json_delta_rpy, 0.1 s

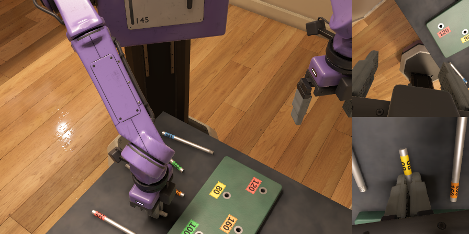R 563 -98 12, 0 1 -100, -81 59 1, 8. L 538 235 233, 0 0 -100, 0 -100 0, 93. Camera 964 -117 778, -64 11 -76, 17 98 -1

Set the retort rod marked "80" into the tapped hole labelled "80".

{"right": {"position": {"x": -0.9, "y": -0.9, "z": 9.3}, "rotation": {"roll": -0.5, "pitch": 1.9, "yaw": -2.6}, "grip": 0.00}, "left": {"position": {"x": -4.0, "y": -16.8, "z": -3.0}, "rotation": {"roll": -1.6, "pitch": -0.8, "yaw": 2.6}, "grip": 0.87}}
